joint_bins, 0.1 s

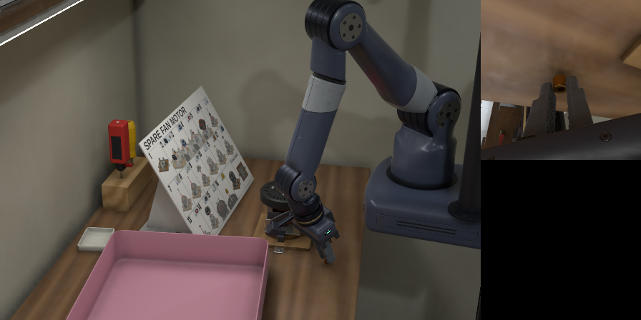R joints -51 55 105 1 44 0, 231 219 28, -27 -31 -91, 77 -64 0, 15. Torso joints 572. Base. Camera -75 1651 912, 31 -86 -41, -94 -34 0

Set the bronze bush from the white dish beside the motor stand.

128 129 128 128 127 128 0 128 128 128 128
